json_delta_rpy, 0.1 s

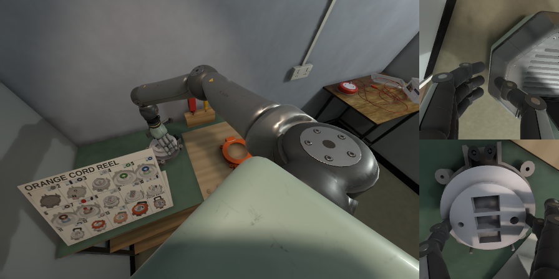R 640 -234 868, -2 0 -100, -100 -8 2, 106, tips 0 -64 145, 23 86 142, 0 59 146, -23 88 141. L 121 284 434, 0 -1 -100, 1 -100 1, 13, tips 0 17 145, 23 -15 147, 0 -15 147, -23 -15 147. Base. Head -46 52. Camera 106 -53 1538, 43 -44 -79, -72 -70 0

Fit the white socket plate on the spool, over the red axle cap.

{"right": {"position": {"x": -0.1, "y": -0.4, "z": 1.7}, "grip": 0.72}}
